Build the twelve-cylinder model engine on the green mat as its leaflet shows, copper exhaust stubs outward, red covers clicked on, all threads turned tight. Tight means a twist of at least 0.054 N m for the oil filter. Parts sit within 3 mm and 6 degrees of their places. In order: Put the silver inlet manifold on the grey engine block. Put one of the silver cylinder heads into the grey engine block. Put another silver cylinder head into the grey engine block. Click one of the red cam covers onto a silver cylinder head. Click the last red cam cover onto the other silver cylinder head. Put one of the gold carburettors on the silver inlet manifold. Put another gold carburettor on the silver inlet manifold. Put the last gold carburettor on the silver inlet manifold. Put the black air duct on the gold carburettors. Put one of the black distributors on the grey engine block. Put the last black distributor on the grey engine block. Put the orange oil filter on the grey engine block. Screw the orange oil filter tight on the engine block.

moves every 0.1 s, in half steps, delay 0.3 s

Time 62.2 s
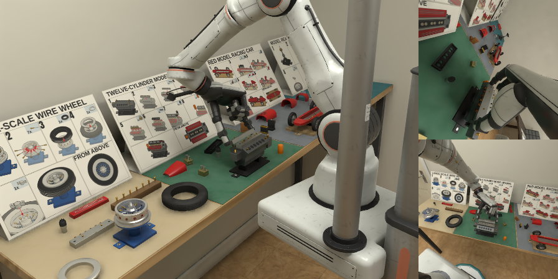C522 R519629581540586469563499578081t522498677i521637678m509564589r485561579l468559572e543515517

Rt499526501r500501500
R501500502
R500500500
R499498498
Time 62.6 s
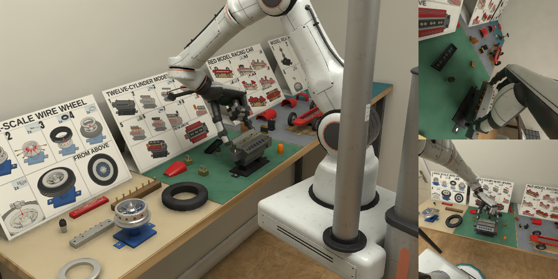C522 R519629581539586469563500578081t522498677i521637678m509564589r485561579l468559572e543515517

hold
R503496497
hold
R504498498
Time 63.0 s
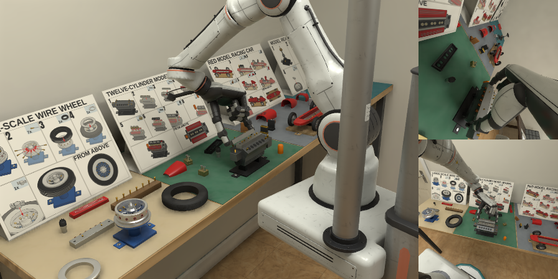C522 R519629582540586469563499578081t521498677i521637678m509564589r485561579l468559572e543516517

R504500500
R504502498
R505504497
R507504497
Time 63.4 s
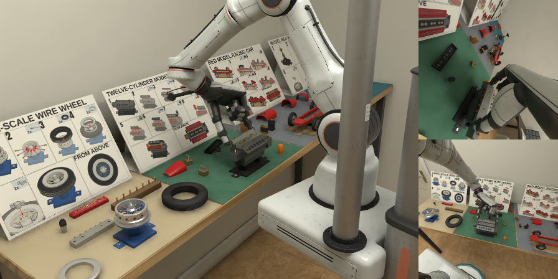C522 R519629581539586469563499578081t521498677i521637678m509564589r485561579l468559572e543515517

R507506497
R506506495
R505504496
hold
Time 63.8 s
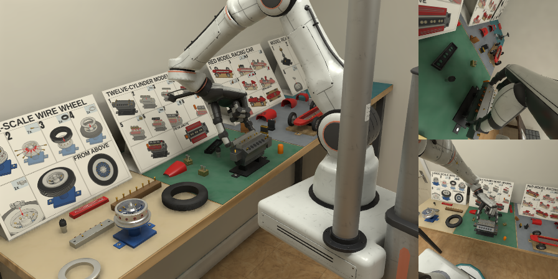C522 R520630581540586469563499578081t521498677i521637678m509564589r485561579l468559572e543515517

hold
R506504495t499515501i501486502
R506506495t500501500i500499500
R505504496t500499500i500501500
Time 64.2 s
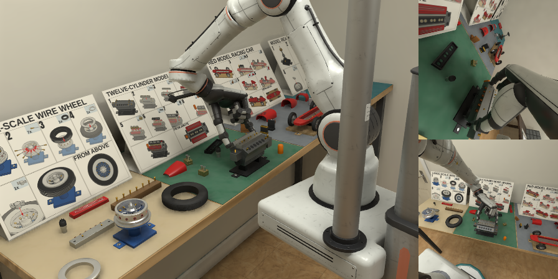C522 R520631581539587469563500578081t521498677i521637678m509564589r485561579l468559572e543515517

Rt500499500i500501500
R504498498t500498500i500501500
R500492500t500498500i500502500
R492476506499496503500t500492500i500507499m500499505r500499502l500499502
R481458507498492505500t500492499m500498510r500497509l501497508
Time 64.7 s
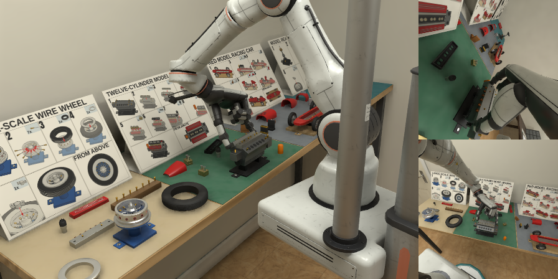C522 R520632581539586469563500578085t521496677i521640678m509564589r485561579l468559572e543516517

R472454493493482510500t500494499m500497511r500498506l501499506
R465462476491472515500m500500508r501496506l501499503
R460472466490468516500m500500506r500497505l501498504
R456478463490468516500
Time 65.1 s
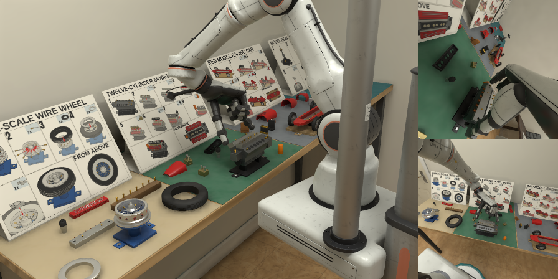C522 R518627582539587469560501580095t521488676i521647677m509563595r486559583l468557575e544514515

R457484458490466518500r500500503l501499504
R458486457490466518500m500500501r500501502
R458490457492468517500r500501502l501500502
R457492458492468517500r500501502l500501502
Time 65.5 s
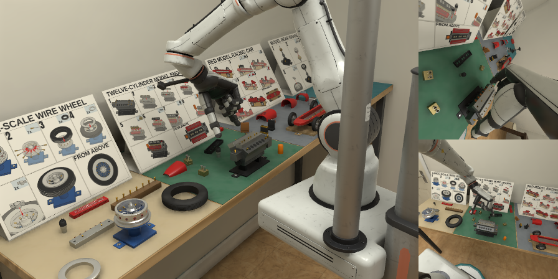C522 R509621575537589471540513591097t521486675i521647677m509562604r486556591l469555581e551510508

R458492457490468518500
R458492457490466518500
R458492456492466517500
R459494455491468515500
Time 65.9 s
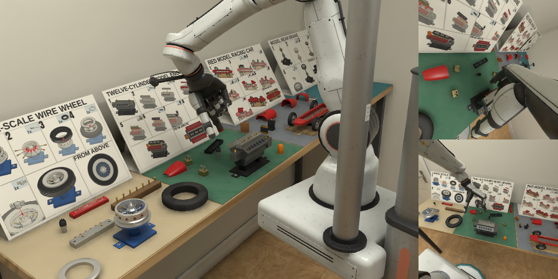C522 R499619566533591475513522597097t521486675i521647677m509562605r486557593l470555584e557506501

R458496456491466515500
R458498457492466517500
R458496457494466516500
R460498457493466514500
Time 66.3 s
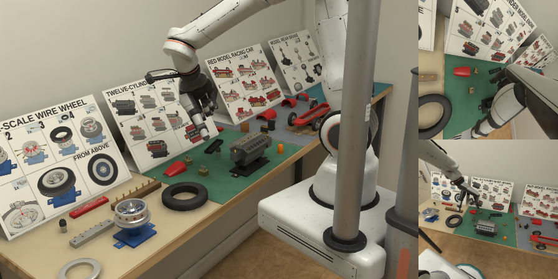C522 R489618557530593477485528595097t521486675i521647677m509562605r486557594l470556585e562504496

R459500455493466514500
R458500456492466517500
R458500456491464515500
R460500457493466514500
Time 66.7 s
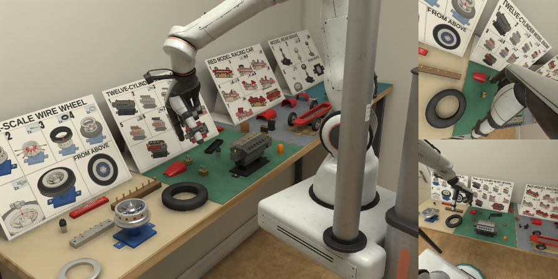C522 R479618547527594481458530586097t521486675i521647677m509562605r486557594l470556585e565504493

R458502457495466513500
R458502456495464513500
R458502456495464513500
R460502457493466514500
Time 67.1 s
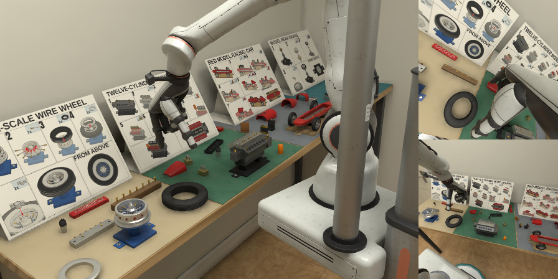C522 R469618538523596483434528569097t521486675i521647677m509562605r486557594l470556585e567503492

R460504457493466514500
R460506457495464513500
R460506457497464512500
R458506457496464511500
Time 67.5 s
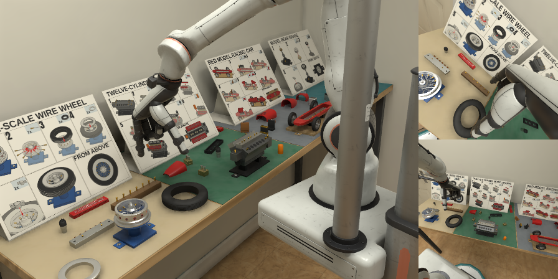C522 R460619529520597486417524550097t521486675i521647677m509562605r486557594l470556585e565504492

R458506457496464511500
R458508457496464511500
R460508457496464511500
R459510455496464511500
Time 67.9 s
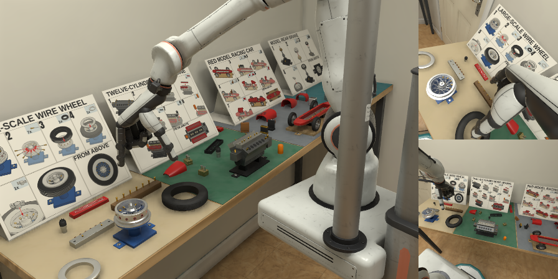C522 R450620519516598490404518521097t521486675i521647677m509562605r486557594l470556585e560505493

R460510457496464511500
R460512457496464511500
R460512457498464510500
R462514456500464509500
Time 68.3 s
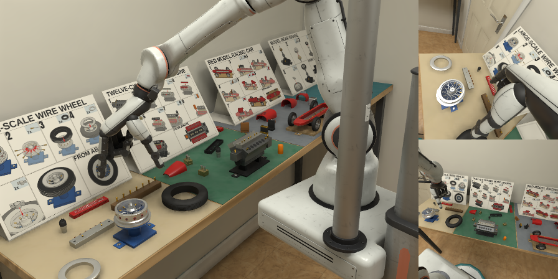C522 R440622509512599493401511493097t521486675i521647677m509562605r486557594l470556585e553507495

R463516458499464507500
R461520458497464508500
R461522458499464507500
R464526459500462509500
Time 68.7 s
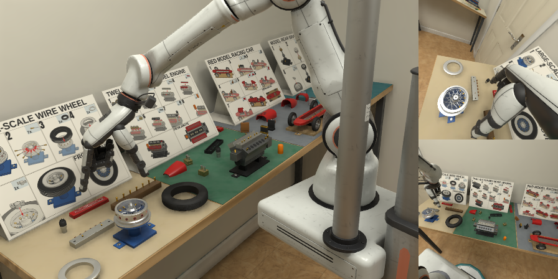C522 R431625499508600496406506465097t521486675i521647677m509562605r486557594l470556585e543510496

R466532460500462509500
R471538465501464506500
R480544476500470504500
R490548487500476504500
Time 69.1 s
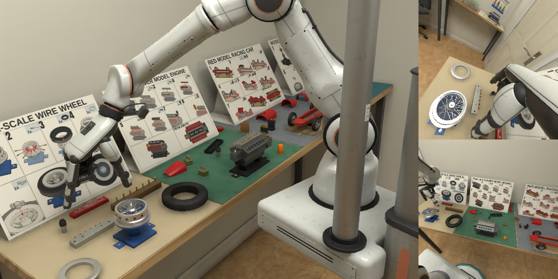C522 R422630491504600498420502440097t521486675i521647677m509562605r486557594l470556585e532516497

R497530495
R502508499
hold
R503500501500500500500
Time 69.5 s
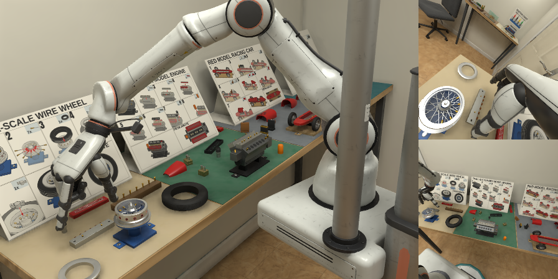C522 R416640485501600500436501423097t521486675i521647677m509562605r486557594l470556585e522524498

R502498499
hold
hold
hold
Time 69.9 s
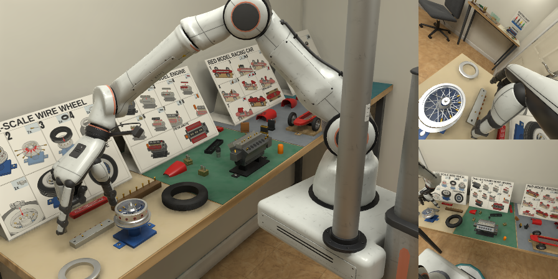C522 R416641485500600500437500422097t521486675i521647677m509562605r486557594l470556585e521524498

R503510501
R503522503
R503532503501502502500
R503532503
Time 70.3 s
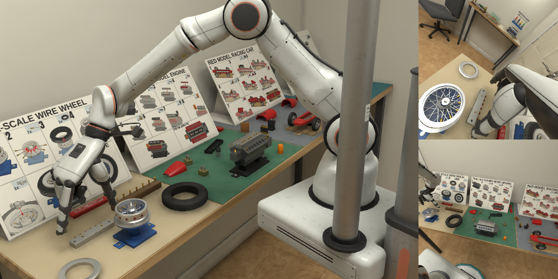C522 R416641485500600500437500422097t521486675i521647677m509562605r486557594l470556585e521524498

R504534500
R503534501
R502526499
R502514499
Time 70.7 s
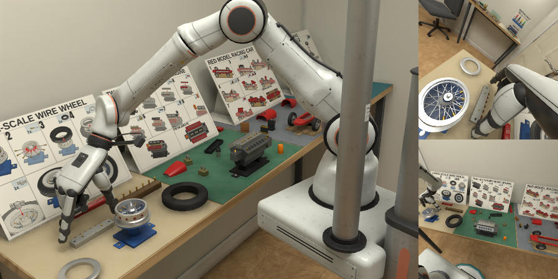C522 R417648485500600500436500423097t521486675i521647677m509562605r486557594l470556585e519526498

R504506500
hold
Rt501499500
R502500499
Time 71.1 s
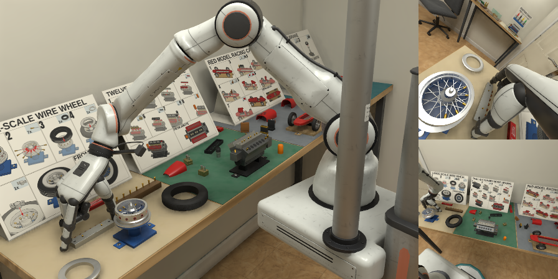C522 R416653485500600500436500423097t521486675i521647677m509562605r486557594l470556585e517529499

Rt500507501i500497501
R504496500t500513501i500492501
R504490500t500515501i500488501
R502492499t500512500i500489500
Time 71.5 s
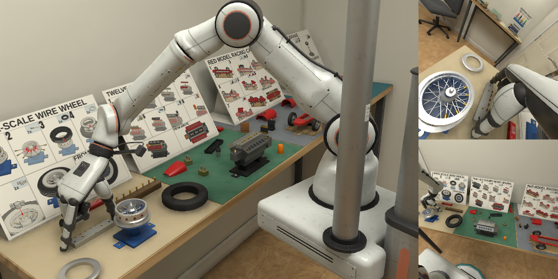C522 R416653485500600501436500423097t521486676i521647677m509562605r486557594l470556585e517529499

Rt500501500i500499500
Rt500510502i500490503m500500498r500500498l501500498
Rt501520502i501479504m500499495r500500496l501500496
Rt501528501i501472503r500500496
